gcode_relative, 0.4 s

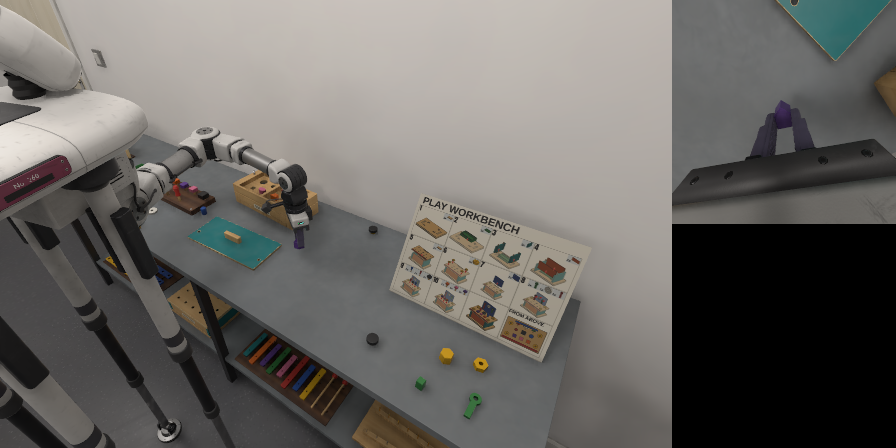R 504 -354 910, 0 0 -100, 78 63 0, 21. Base. Camera -287 -790 1651, 74 29 -61, 35 -94 -3

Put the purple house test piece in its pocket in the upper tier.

G91 G1 X30.6 Y23.8 Z40.4 A0.2 B0.0 C33.1 S12.9
